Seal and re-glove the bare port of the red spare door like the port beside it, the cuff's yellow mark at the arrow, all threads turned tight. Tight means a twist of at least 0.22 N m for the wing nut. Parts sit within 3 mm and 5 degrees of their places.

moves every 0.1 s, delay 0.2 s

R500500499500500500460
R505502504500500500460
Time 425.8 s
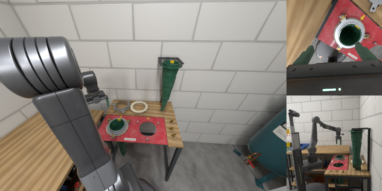C534 R422617375500600500582500557110e452518297

R512505512500500500460
R521509523
R529513531500500500460
R534515536500499500468
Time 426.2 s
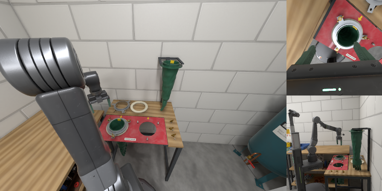C534 R426619379500600500582500557091e452519299

R535516537
R535517538
R536517538
R536516538
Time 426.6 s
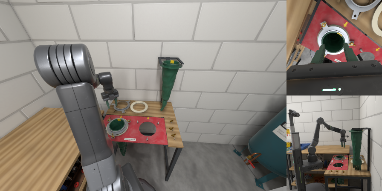C534 R440626395500600499582501558048e452522313

R536516538
R536516538
R535516537501499500500
R534518535
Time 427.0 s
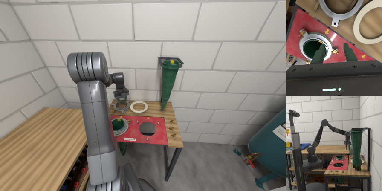C534 R456634412500600499582501558048e454530329

R532520533
R523523524
R511524512
R502517503
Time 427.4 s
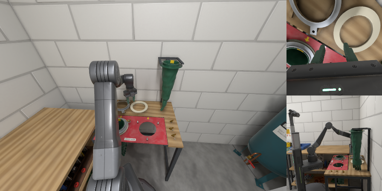C534 R471643428499600499581501558048e460540345

R500506499
hold
hold
hold
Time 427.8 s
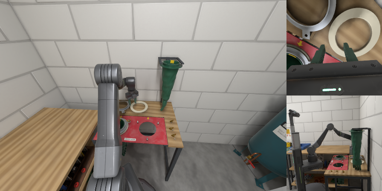C534 R472649429500600500581501559048e461544350

hold
hold
R499498498
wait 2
R500501498
R499510497
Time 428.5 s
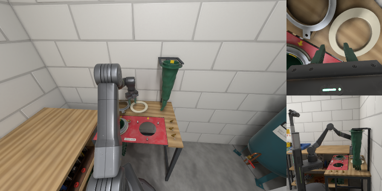C534 R472649429500600500581500558048e461544349

R498519496
R497526496
R497529496
R498527496
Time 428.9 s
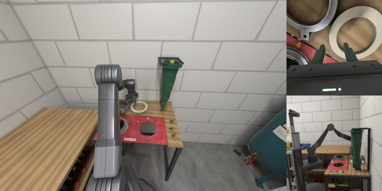C534 R472655428500600500581501558048e460545351

R499521497
R500511498
hold
R500499499
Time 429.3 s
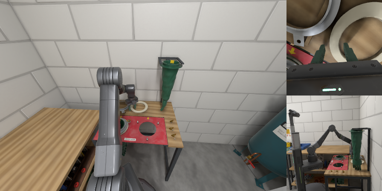C534 R471666427500600500581501558048e460549355

R499499499500500500463
hold
hold
hold
hold
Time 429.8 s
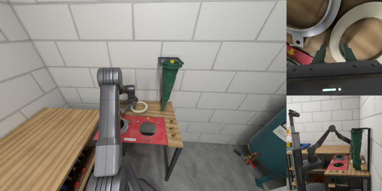C534 R471666427500600500581501558034e460550355

hold
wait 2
R500488499
R501476496
R504468486
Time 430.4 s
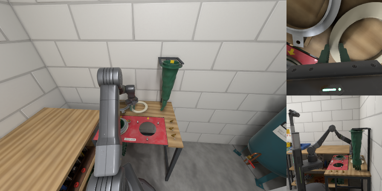C534 R471666427499600499581501558025e460550355

R508467474
R512477461
R514491452
R515498448
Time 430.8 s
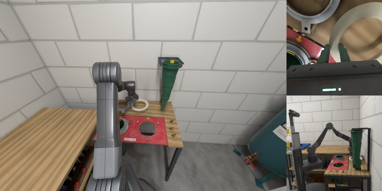C534 R473653420499600500581501559025e461542347

R516498448
R516498448500500499500
R515498448
R515498448
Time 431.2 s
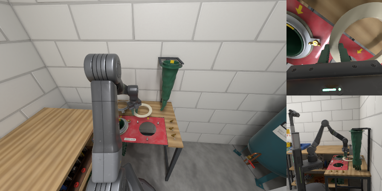C534 R480652397499600500581501558025e464531333

R516499448
R515499449
R513501453
R509509468
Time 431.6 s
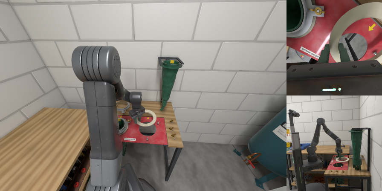C534 R487652375500600500581500558025e467524319

R504515484
R501511495
R500503498
hold
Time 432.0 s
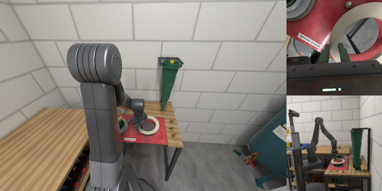C534 R491656363500600500581500559025e469522314

R500499500
hold
hold
R500500500
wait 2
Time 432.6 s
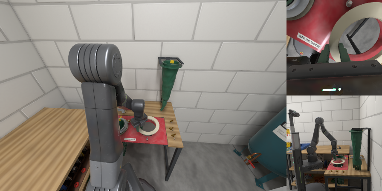C534 R491657363500600500581500558025e469522314

hold
R499509501
R499519501
R499521501500500501500
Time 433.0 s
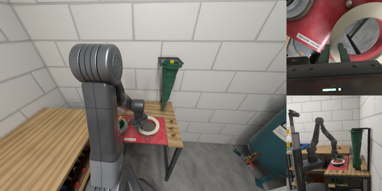C534 R491657363500600500581500558025e469522315

R500516500
R500513499
R499511499
R499507499
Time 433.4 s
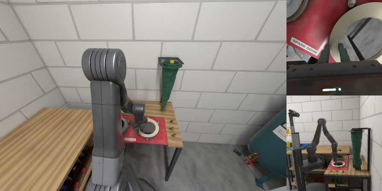C534 R491666364499600500581501558025e470526323

hold
hold
R500499499
hold
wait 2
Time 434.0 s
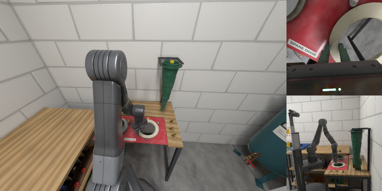C534 R491668364499600500581501558025e470527326

hold
hold
hold
hold
R500500499500500500515
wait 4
R499499500
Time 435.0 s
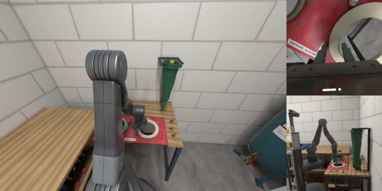C534 R491668364499600500581501558040e471527326

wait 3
R500497499
R500492499e500493500
R499486499e500486501
R499480499e500481500
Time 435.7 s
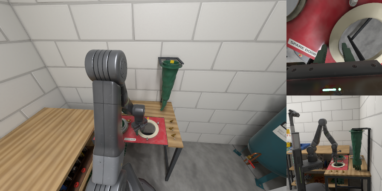C534 R491667364499600500581501558040e471527326

R500475499e500478496
R500475499e500478496
R499479499e500480499
R499481499e500481501
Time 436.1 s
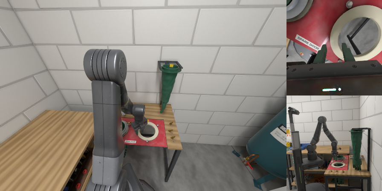C534 R491666364499600500581501558040e470528325

R500480499e500480501
R500478499e500479500
R500479500e500479501
R499480500e500480501
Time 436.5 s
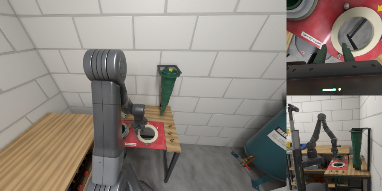C534 R491666364499600500581501558040e470528324

R499480499e500480500
R500480499e500480500
R500481499e500481502
R499485499e501483506
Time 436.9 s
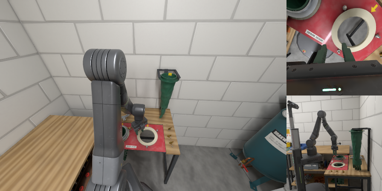C534 R491666364499600500581501558040e470528324

R499492499e500489506
hold
hold
hold
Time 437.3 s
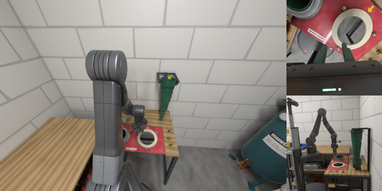C534 R491669364499600500581501558040e471528326

hold
hold
R503489503500499500495
R506477506500497500500
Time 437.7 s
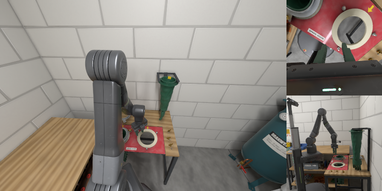C534 R491668364499600500581501558040e471527326

R509465510500495500500
R512457513500494500500
R514453515500494500500
R514452515500493499500
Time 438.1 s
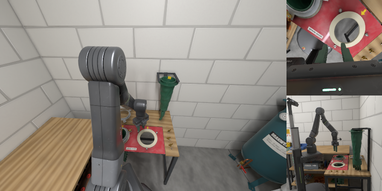C534 R494657368499600500578501563035e471524319

R513451516500493499500
R513450516500493500500
R514451515500493500500
R514451515500493500500
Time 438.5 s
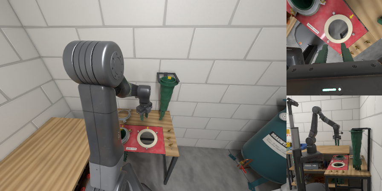C534 R500635375499600500571501571035e471520309

R513451516500493500500
R513451516500493500500
R514451516500494500500
R514452516500494499500
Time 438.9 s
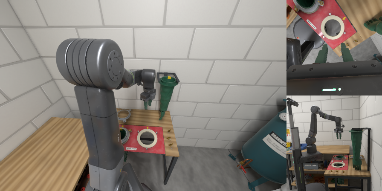C534 R506614382499600500563501578035e471519304

R515453517501492499500
R516454518501492500500
R521459522500493500500
R526465527500495500500
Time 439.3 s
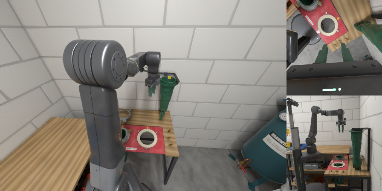C534 R513592389500600500554500584035e473520306

R532476532500497500500
R535485534
R537494535
R535500534
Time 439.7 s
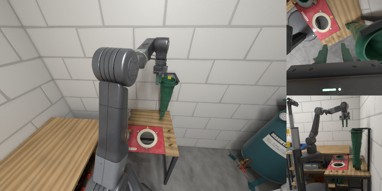C534 R526578402500600500548500588035e479525319

R529503527
R520502519
R510500509
hold
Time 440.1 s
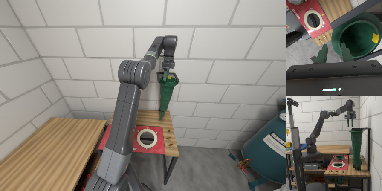C534 R540578415499600500548501588035e490538337

hold
hold
hold
hold
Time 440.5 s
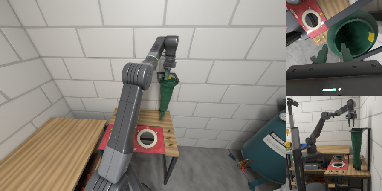C534 R541578417500600500548500588035e492541341

hold
R499500498
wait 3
R499508498
R499518498
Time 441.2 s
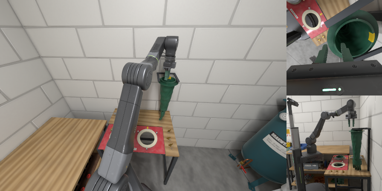C534 R541578417500600500548500588035e492541341

R499522498
R499520499
R499512499
hold
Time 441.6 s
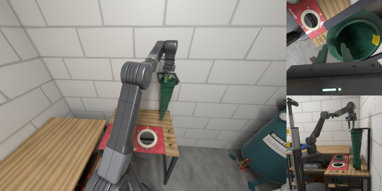C534 R541585417500600500548500588035e491540339

R500499498
R500499498500500500465
hold
hold
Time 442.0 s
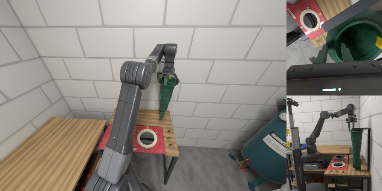C534 R541588416500600500548500588035e491539339

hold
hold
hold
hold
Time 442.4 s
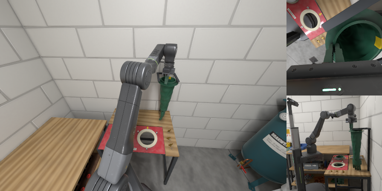C534 R541588416500600500548500588005e491539339

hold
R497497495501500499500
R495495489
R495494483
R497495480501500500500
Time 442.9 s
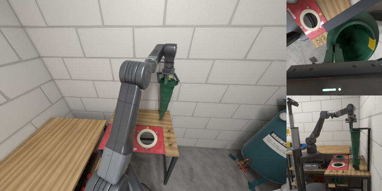C534 R540588415500600500548500588004e490539338

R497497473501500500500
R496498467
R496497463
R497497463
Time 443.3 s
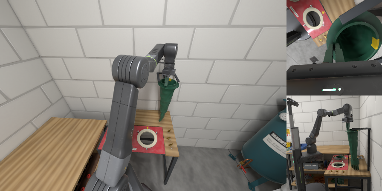C534 R539587406500600501548499588005e488532329

R497497464
R496495465
R495486469
R493477474
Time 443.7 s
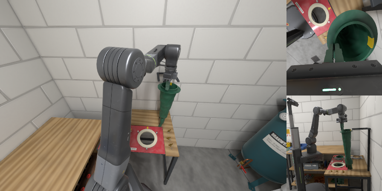C534 R538586390500600501548499588004e483524316

R487476479500498500500
R480480480501495500500
R472488479501492500500
R466495477501490499500
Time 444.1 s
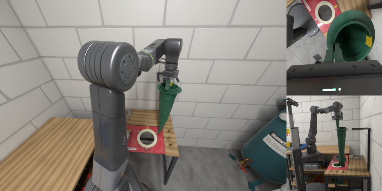C534 R534578379500600500546500589004e479520306

R463498476500489499500
R462498476500489500500
R463499477500489501500
R466499478501490500500
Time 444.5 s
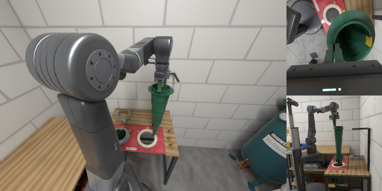C534 R519577369501600501532499595004e471517292

R472498482501492500500
R479498487501494500500
R489499494
R496498499501499500500
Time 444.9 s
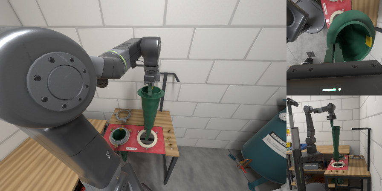C534 R506577361500600501518499598004e465515279

hold
hold
hold
R499499500502501500500
hold
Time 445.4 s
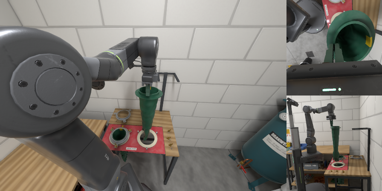C534 R504576360500600501516499599004e465515276

R499498500502501499500
R499498500502501499500
R498499500503501500500
R498499500
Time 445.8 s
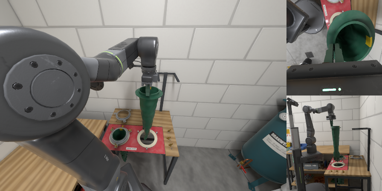C534 R504576361501600503518497598004e464515275

R499498500502501500500
hold
hold
hold
